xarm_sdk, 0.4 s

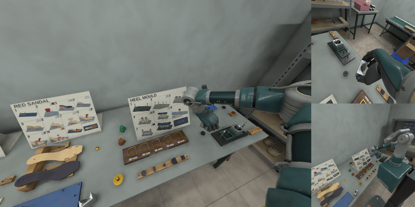R 492 -331 194, 24 -25 -94, -73 -68 -1, 46, tips 15 16 124, 21 77 125, 3 77 125, -12 70 122, -28 73 109. Base. Camera 138 -11 668, 75 -5 -66, -7 -100 0
arm.set_servo_cartesian([491.8, -331.4, 193.7, -179.6, -20.1, -47.2])
arm.set_gripper_position(405)
arm.move_thumb(14.9, 16.2, 124.2)
arm.move_index(20.6, 76.8, 125.3)
arm.move_middle(3.5, 77.1, 125.3)
arm.move_ring(-12.1, 70.1, 121.9)
arm.move_little(-27.9, 72.7, 109.1)
base.move(0.0, 0.0, 0.0)

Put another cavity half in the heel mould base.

arm.set_servo_cartesian([498.6, -436.6, 186.8, -179.6, -20.3, -59.4])
arm.set_gripper_position(273)
arm.move_thumb(17.0, 36.8, 120.2)
arm.move_index(20.3, 64.0, 123.1)
arm.move_middle(4.2, 68.7, 123.1)
arm.move_little(-27.8, 72.5, 109.1)
base.move(-0.1, 0.3, 0.0)
